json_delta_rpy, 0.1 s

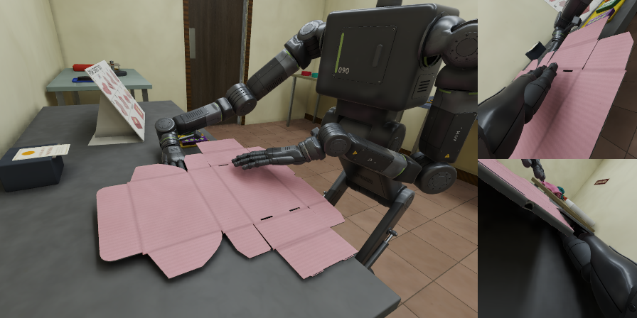R 532 -197 734, 7 45 -89, 14 88 46, 28, tips 55 104 74, 27 144 97, 4 150 106, -18 146 97, -40 123 85. L 338 -50 786, 25 -22 -94, -71 62 -34, 30, tips 55 -104 74, 27 -144 97, 4 -153 102, -17 -145 98, -39 -123 86. Base. Camera 764 412 1143, -52 -74 -43, -83 56 5

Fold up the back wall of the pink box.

{"right": {"grip": 0.30}, "left": {"position": {"x": 4.3, "y": -0.7, "z": -2.8}}}
